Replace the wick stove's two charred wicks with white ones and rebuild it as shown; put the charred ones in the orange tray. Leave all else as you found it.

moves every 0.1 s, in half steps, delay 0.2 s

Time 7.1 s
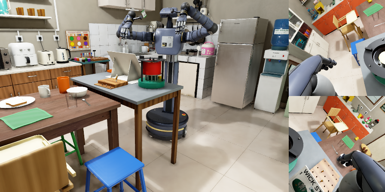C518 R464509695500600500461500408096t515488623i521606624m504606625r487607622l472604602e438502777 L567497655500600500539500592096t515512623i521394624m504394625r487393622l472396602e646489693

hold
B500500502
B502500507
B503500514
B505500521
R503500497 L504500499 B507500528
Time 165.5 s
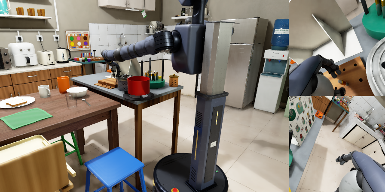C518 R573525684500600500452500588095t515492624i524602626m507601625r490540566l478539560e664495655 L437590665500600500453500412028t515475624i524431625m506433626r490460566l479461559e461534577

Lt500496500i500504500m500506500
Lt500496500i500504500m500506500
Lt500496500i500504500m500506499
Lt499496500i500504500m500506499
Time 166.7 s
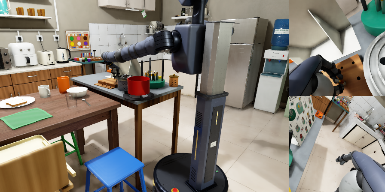C518 R573526684500600500452500588095t515492624i524602626m507601625r490540566l478539560e664495655 L437592665500600500453500412006t515467624i524446626m507446625r490460566l479461559e461534577

L500474500t501490497i498502498m499504498r500500497l500500497
L500468500t501493499m499503499
L500464500t500493498i499504498m499503498r500500497
L500466500t500492498i499506498m500504498r500500497l501499498
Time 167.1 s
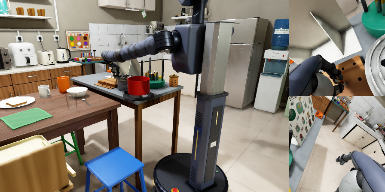C518 R573526684500600500452500588095t515492624i524602626m507601625r490540566l478539560e664495655 L437588665500600500453500412004t515465624i524445625m506447625r490460564l479460558e460533576

L501474498t500490497l501499498
L501488498i499506498m500504499r500500497l501499498
L500496500t501489497i499507498r500500497l500500498
Lm500505498l500500498
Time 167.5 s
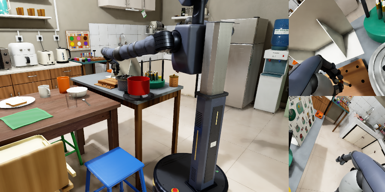C518 R573525684500600500452500588095t515492624i524602626m507601625r490540566l478539560e664495655 L437582665499600500453500412003t515465624i523445625m506448624r490460561l479460555e459531575

Lr500499497l500500498
L504498500
L517490498500504500500e492494486
L535482494500508500500r499499499l500499499
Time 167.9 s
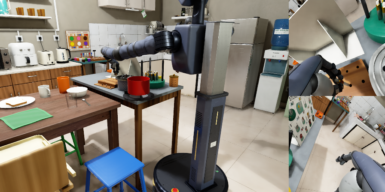C518 R573526684500600500452500588095t515492624i524602626m507601625r490540566l478539560e664495655 L437581665500600500453500412003t515465624i524446625m507448625r490459557l479459552e459531575

L557468492500514500500
L574460490500518500500
L584454489500520500500r500498499
L586452488498522499500t501488496i498507497m499506497
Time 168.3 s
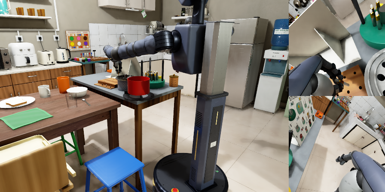C518 R573525684500600500452500588095t515492624i524602626m507601625r490540566l478539560e664495655 L447576664499600500446500416003t515465624i524446625m507448625r490458557l478459552e455530570

L588452489498522499500t501486495i498508497
L588452489501520498500t501485495i498509497m499507497
L588454489501522498500e498486504
L591460488498522499500
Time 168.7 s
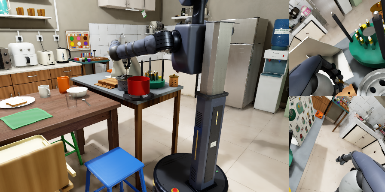C518 R573526684500600500452500588095t515492624i524602626m507601625r490540566l478539560e664495655 L466566661499600500433499426002t515464624i524446625m506448625r490457556l478458551e454529568

L595472488498522499500t502485495i497510496m500506497
L598482488500524500500
L598486488500524500500
L598492488499524497500
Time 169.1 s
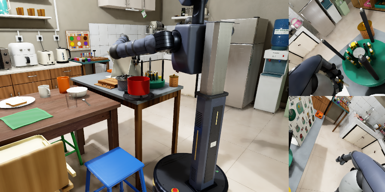C518 R573525684500600500452500588095t515492624i524602626m507601625r490540566l478539560e664495655 L487558658499600500421499438001t515464624i524446626m506450624r490457556l478458551e455528571

L598502488499524497500t501490497i498508497m499503499
L596512487500524500500e522506530
L591520488500522500500
L583522491500520500500
